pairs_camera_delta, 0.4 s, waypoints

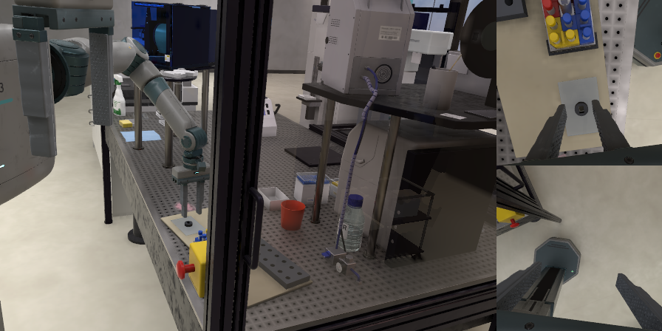R -208 -45 522, -7 94 34, -14 33 -93, 128. L -194 158 1476, -7 94 34, -83 14 -55, 44. Base. Camera 1597, 7 -94 -34

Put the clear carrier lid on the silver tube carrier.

R: position x=+0 y=+0 z=+0 | L: position x=-14 y=+38 z=+28 rotation rx=+0.2 ry=-0.5 rz=-0.1 | base forward=+0 left=+0 turn_left=+0.0
